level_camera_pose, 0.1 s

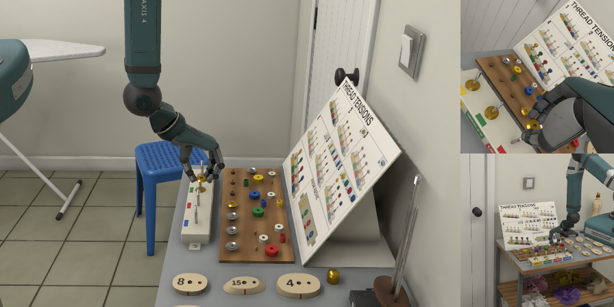R -66 512 866, 1 100 0, 97 -1 26, 18, tips 15 29 124, 21 61 125, 4 64 126. Camera 615, 0 46 89, 100 0 0
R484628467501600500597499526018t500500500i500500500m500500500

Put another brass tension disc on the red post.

R482628463500600499597500523004t500506499i500496499m500497499
